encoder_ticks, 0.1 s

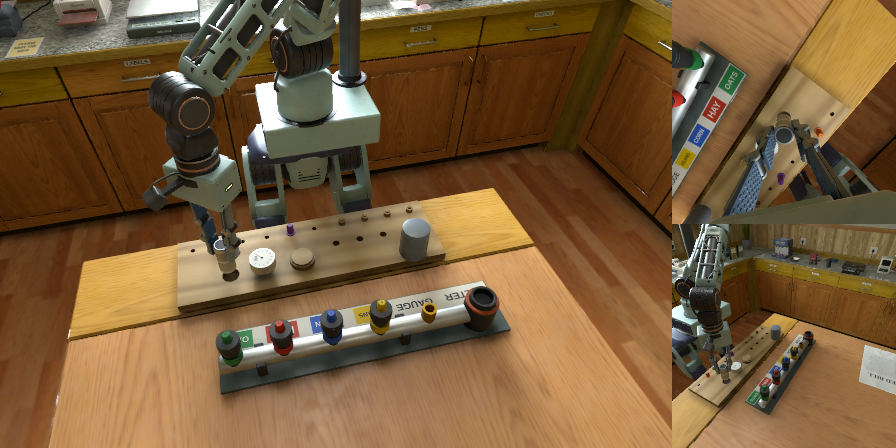R joints -18 34 -62 113 36 55 -22, 404 -221 101, 0 0 -100, -64 -77 0, 29. Torso joints 352. Base. Camera 976 -139 694, -69 15 -71, 23 97 -2
1841,2430,1347,3336,2461,2673,1798,29,352,0,0,2048

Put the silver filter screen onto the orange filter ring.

1788,2379,1306,3297,2389,2742,1809,26,352,0,0,2048
